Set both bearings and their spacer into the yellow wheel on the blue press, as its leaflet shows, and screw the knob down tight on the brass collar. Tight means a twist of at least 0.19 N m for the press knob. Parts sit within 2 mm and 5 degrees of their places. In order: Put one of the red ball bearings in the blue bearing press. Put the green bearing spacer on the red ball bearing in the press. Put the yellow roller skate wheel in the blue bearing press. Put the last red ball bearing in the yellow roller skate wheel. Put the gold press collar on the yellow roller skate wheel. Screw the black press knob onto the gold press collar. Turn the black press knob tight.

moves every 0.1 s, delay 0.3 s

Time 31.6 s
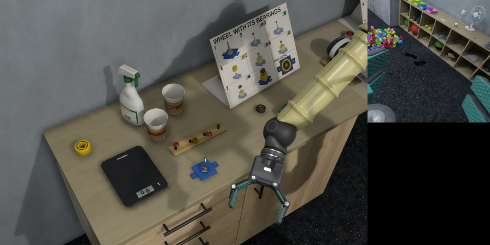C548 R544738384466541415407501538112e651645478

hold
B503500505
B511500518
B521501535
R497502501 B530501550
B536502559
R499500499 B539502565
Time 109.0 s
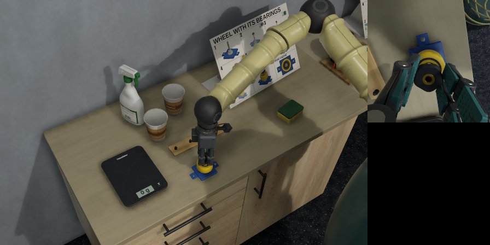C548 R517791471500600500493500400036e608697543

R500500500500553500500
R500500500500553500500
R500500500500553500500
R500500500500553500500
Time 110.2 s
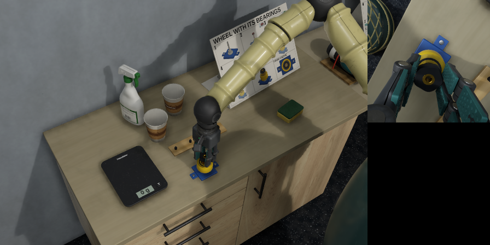C548 R517791471500600500433500574036e605679533

R501500500501554500500
R502500500501555500500
R502500499500555499500
R502500499501555499500
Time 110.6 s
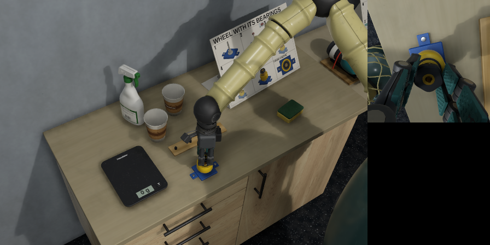C548 R517791471500600500506500600036e604670527

R502500499501556499500
R502500499500556499500e492474467
R502500499501555499500
R502500499501555499500
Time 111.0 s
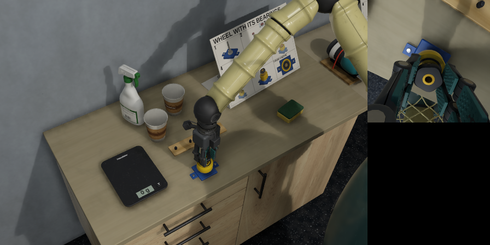C548 R517791471499600500578501563036e602660517

R502500499501556499500
R501500499501554499500
R501500499501549499500
R501500499501540499500
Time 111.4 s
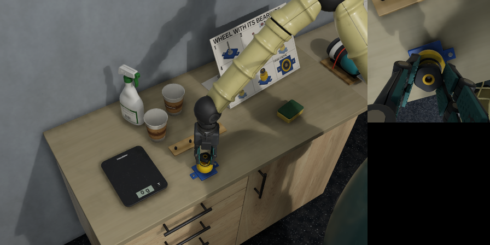C548 R517791471499600499599501484036e599650503

R501500499500522499500
hold
hold
R501500499500500499515
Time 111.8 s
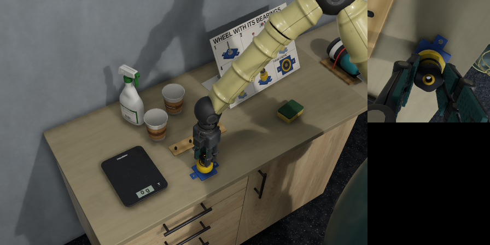C548 R517791471499600500571501430036e595642488

hold
hold
R500499500
R500500500500494500500
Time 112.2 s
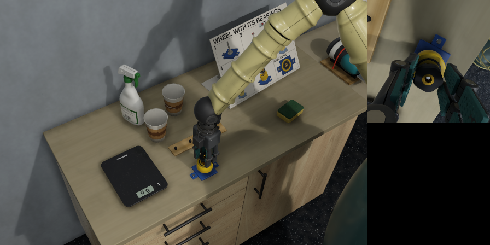C548 R517791471500600500566500425049e594642486

R500500500500478500500
R500500500500462500500
R500500500500451500500e508516534
R500500500500446500500
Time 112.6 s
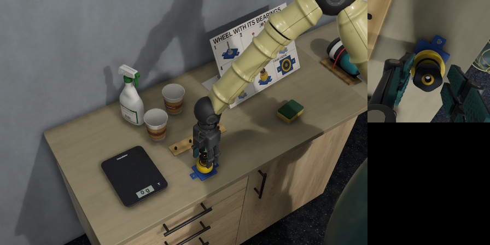C548 R517791471500600500572500431051e594642487

R500500499499445500500
R500500499499445500500
R500500501500445500500
R500500500500445500500e507524528
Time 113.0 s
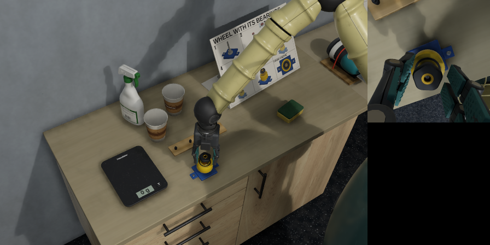C548 R517791471500600500600500498051e598649501

R499500499500445500500
R499500499500445500500
R500501500499445500500
R500501500499445500500
